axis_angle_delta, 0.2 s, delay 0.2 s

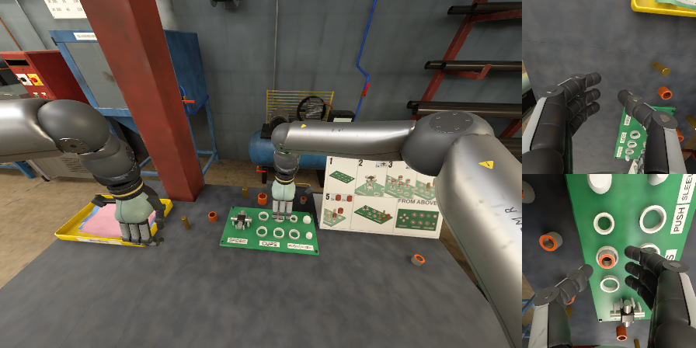R 584 -22 57, 0 0 -100, -100 0 0, 42, tips 0 -31 145, 23 29 146, 0 29 147, -23 29 146. L 388 318 155, 0 0 -100, 100 1 0, 23, tips 0 21 145, 23 -19 146, 0 -19 146, -23 -19 146. Base. Head 6 37. Camera 141 11 560, 79 8 -61, 10 -100 0

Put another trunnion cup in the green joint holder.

right position: -3.5 -5.9 1.3; rotation: 0.90 -0.18 -0.40 0.1; gripper: 4.2; thumb: 0.0 0.0 0.0; index: 0.0 0.0 0.0; middle: 0.0 0.0 0.0; ring: 0.0 0.0 0.0
left position: 0.0 0.0 0.0; gripper: 2.3; thumb: 0.0 0.0 0.0; index: 0.0 0.1 0.0; middle: 0.0 0.0 0.0; ring: 0.0 0.0 0.0
base: 0.0 0.0 0.0
